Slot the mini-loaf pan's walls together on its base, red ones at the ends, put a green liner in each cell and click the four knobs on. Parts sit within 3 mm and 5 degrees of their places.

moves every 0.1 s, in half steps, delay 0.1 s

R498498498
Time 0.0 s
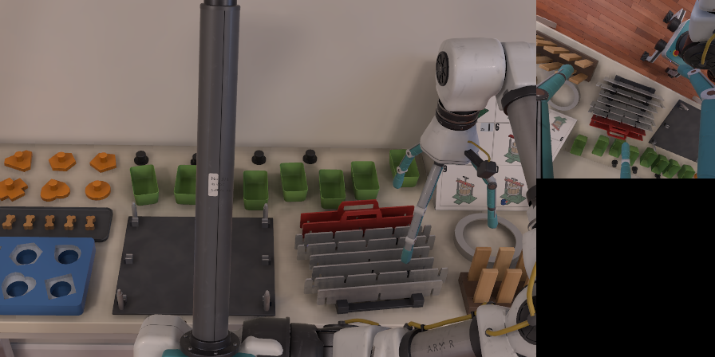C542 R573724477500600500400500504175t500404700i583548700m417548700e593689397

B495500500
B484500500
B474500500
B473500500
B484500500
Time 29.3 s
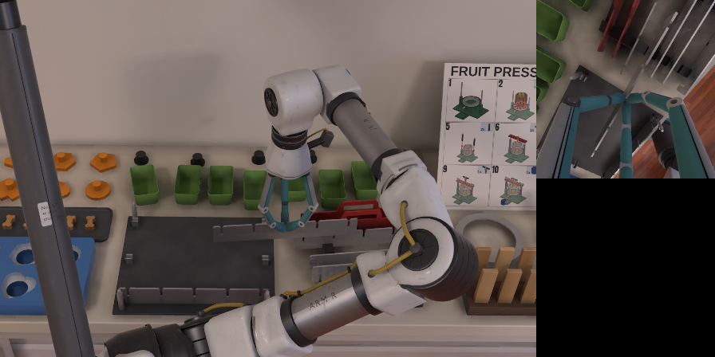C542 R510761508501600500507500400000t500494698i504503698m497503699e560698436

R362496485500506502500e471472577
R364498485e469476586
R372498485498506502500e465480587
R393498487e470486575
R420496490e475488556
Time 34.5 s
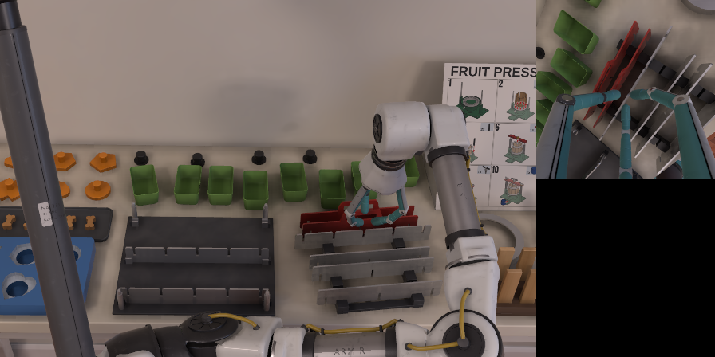C542 R555765519496596527513528405018t500484700i514508699m487508699e577732419

hold
hold
R498510498
R496524499
R496538499
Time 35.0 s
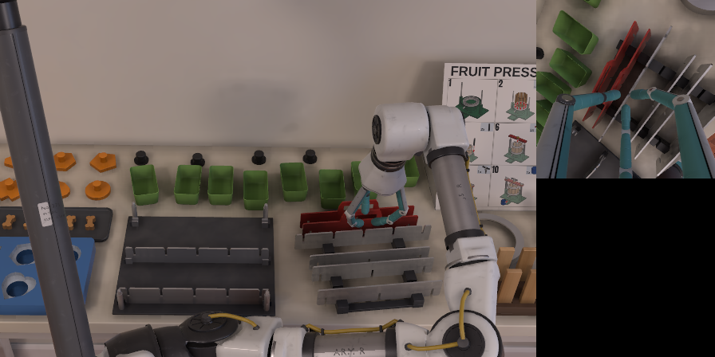C542 R555767519496596527513528405018t500484700i514508699m487508699e577732419

R496544499
R497542496
R497534496
hold
R500508498
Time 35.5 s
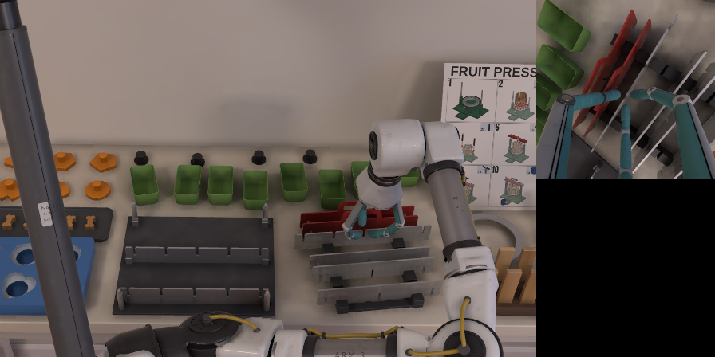C542 R555775519496596527513528405018t500484700i514508699m487508699e577735416

hold
hold
hold
hold
hold
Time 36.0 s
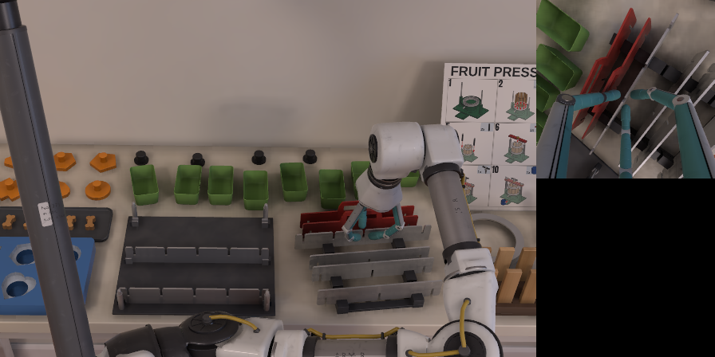C542 R555775519496596527513528405018t500484700i514508699m487508699e577735416

Rt500506500i496498500m504497500
hold
Rt500506500i496498500m504498500
Rt500506500i496498500m504498500
Rt500506500i496498500m504498500
Rt500501499i496497500m504497500
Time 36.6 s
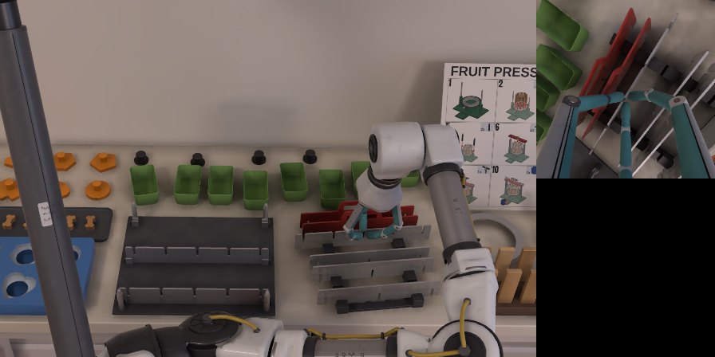C542 R555775519496596528513528405006t500492700i508505700m492505700e577735416

R498498498500500498500i496497500m505496500
Rt500500499i495496499m505496499
Rt500506499i495497498m505496498
Rt500515495i484490492m516490492
Rt500524490i474484486m526484485
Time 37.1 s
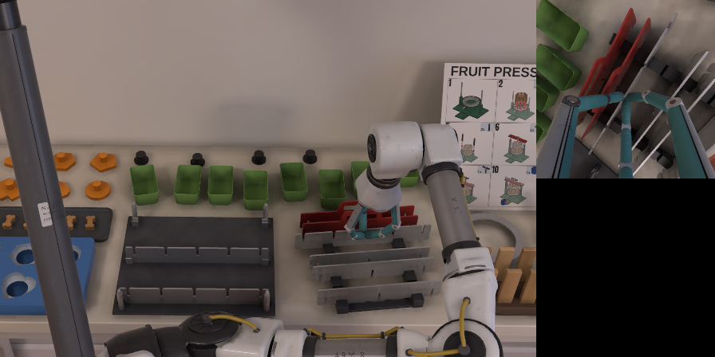C542 R555775519497596527513527405002t500491700i505504700m495504700e577734416

Rt500526488i471482483m530481482
Ri471481483
R498496498
hold
hold
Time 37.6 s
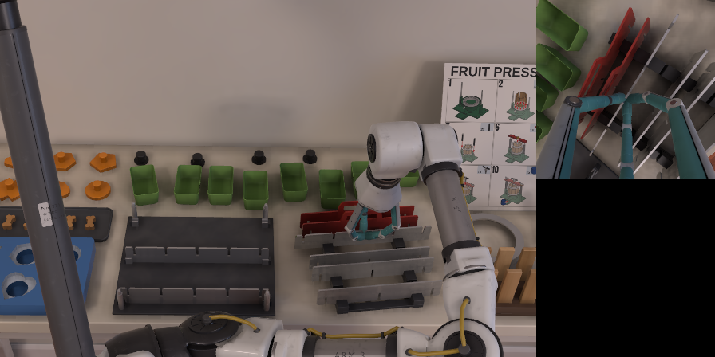C542 R555775518497596527513527405000t500494699i504505699m497505699e577734416

R498482502489500498500
R497470507477500497500
R496462509469500496500e495450587
R495460507466500495500e486432580
R491446506471500496500e468408566
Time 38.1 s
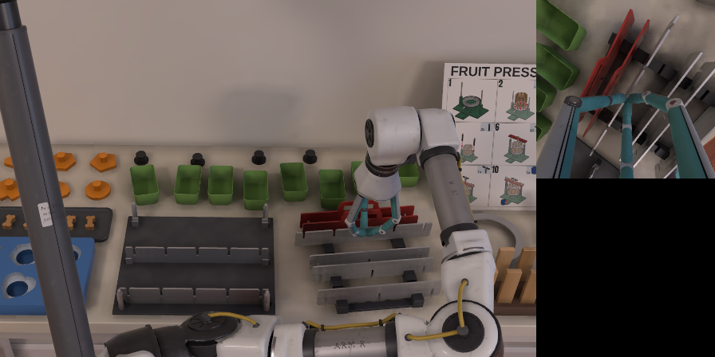C542 R555772519498599515513515402000t500495698i504504699m497504699e576727427

R480430504474502495500e452386553
R455420507483504497500e445386542
R425422511e449408541
R395444513498504500500e460434543
R375468515500504500500
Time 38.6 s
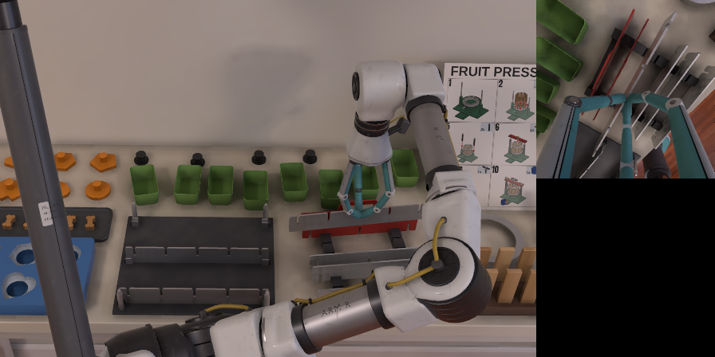C542 R547759520501600500512500401000t500495698i504504699m497504699e566706435

R365486517500506500500
R360492516e471466559
R358496517500506502500e468468564
R358498517500506502500
R360498516500506502500
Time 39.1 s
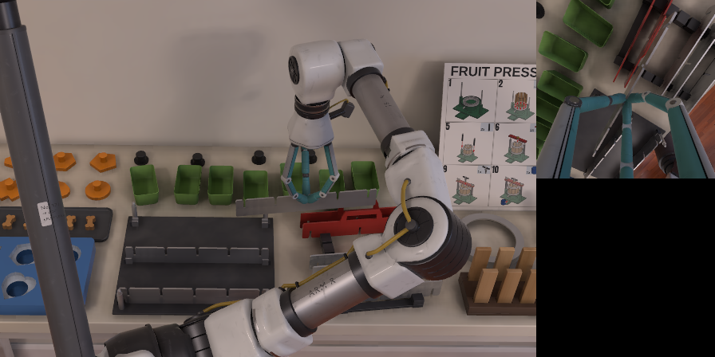C542 R520756524502600500508500400000t500495698i504504699m497504699e559697445

R358498517500506502500e449460570
R358496517e453472579
R358498517500504502500e455484589
R362502516500506502500e456492593
R372508514e460502596
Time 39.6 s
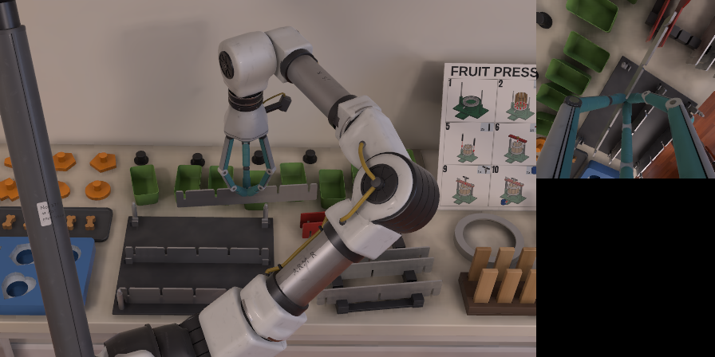C542 R492756527502600500505500400000t500495698i504504699m497504699e547690460

R398516511500504502500e467504578
R428522507e477506556
R460518502
hold
hold
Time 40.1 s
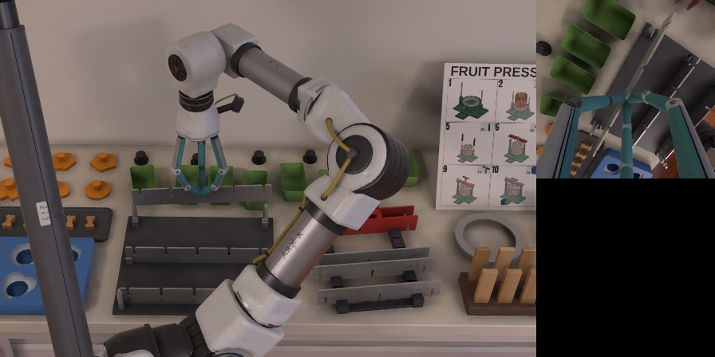C542 R475760530501600500502500400000t500495698i504504699m497504699e542690470

hold
hold
R498506498503504504500
R498514498505508505500
R498528498505510503500
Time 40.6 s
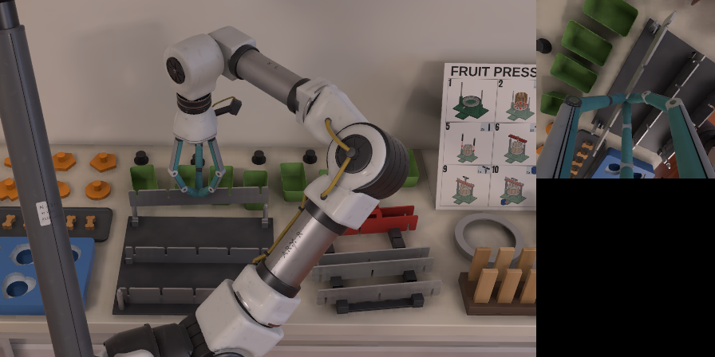C542 R475761530500600501501501400000t500495698i504504699m497504699e543690470

R500536498
R500544498
R500546498
R499542496500500502500
R497536496
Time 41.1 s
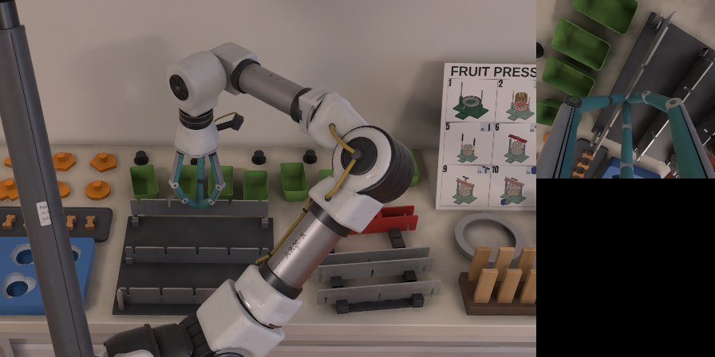C542 R475770530499600502498502400000t500495698i504504699m497504699e545692471

R497532496
R500528498
R500520498
hold
hold
